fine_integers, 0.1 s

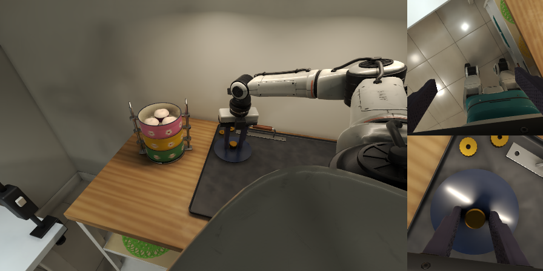R 379 -597 34, 7 -7 -100, -74 -68 0, 46. L 332 68 469, 0 0 -100, 0 -100 0, 128. Base. Head -53 39. Camera 122 -68 550, 47 -62 -63, -79 -61 0
37903,-59673,3355,28367,-12473,1413,4643,33245,6827,46922,31416,0,1,12800,0,0,0,-9177,6843

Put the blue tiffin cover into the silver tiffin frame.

37946,-59644,3360,28368,-12469,1409,643,33249,6831,46921,31415,0,0,12800,-3,-1,-2,-9170,6842
